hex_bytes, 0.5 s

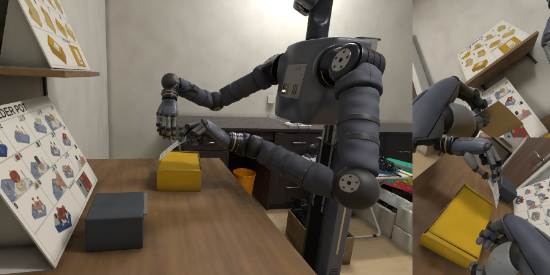R -117 221 997, 4 100 -1, 4 -1 -100, 29, tips 15 25 124, 21 69 125, 4 69 125, -13 70 122, -27 72 109. L -59 192 796, -90 42 -11, 42 91 5, 0, tips 15 -42 123, 24 -53 125, 7 -53 124, -10 -42 56, -22 -42 51. Base. Camera 1133, 1 22 98, 100 -5 0

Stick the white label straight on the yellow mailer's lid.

800800800800800800B21800800800800800800800800800800800800800800800D0D813809800866838FE6800800800800800800800800800800800800800800800800800800
